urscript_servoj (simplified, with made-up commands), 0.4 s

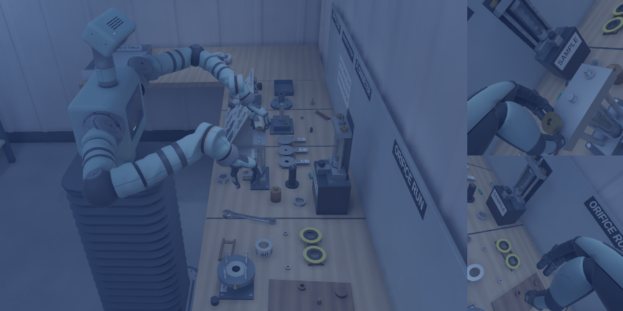R joints 51 90 -34 108 113 -76 35, 470 -349 382, -1 0 -100, 94 34 0, 31, tips 13 18 104, 20 61 105, 5 61 106. L joints 63 68 -66 110 74 -67 69, 505 218 226, -1 0 -100, -97 24 1, 30, tips 13 -18 104, 20 -61 106, 5 -60 105. Torso joints 360. Base. Camera 519 -1330 1148, -7 82 -56, 100 5 -4
right: servoj([0.8900, 1.5742, -0.5910, 1.8831, 1.9671, -1.3250, 0.6171])
right: rq_move(158)
right: set_thumb([0.013, 0.018, 0.104])
right: set_index([0.020, 0.061, 0.105])
right: set_middle([0.005, 0.061, 0.106])
left: servoj([1.0940, 1.1823, -1.1553, 1.9209, 1.2874, -1.1655, 1.2095])
left: rq_move(161)
left: set_thumb([0.013, -0.018, 0.104])
left: set_index([0.020, -0.061, 0.106])
left: set_middle([0.005, -0.060, 0.105])
set_torso([0.360])
set_base([0.000, 0.000, 0.0000])

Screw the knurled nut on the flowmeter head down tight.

right: rq_move(157)
right: set_thumb([0.012, 0.018, 0.105])
right: set_index([0.020, 0.061, 0.106])
left: servoj([1.2308, 0.9955, -1.2659, 1.8946, 1.4204, -1.8909, 2.3707])
left: rq_move(162)
left: set_thumb([0.012, -0.018, 0.104])
left: set_index([0.020, -0.060, 0.106])
set_base([0.000, 0.000, 0.0001])
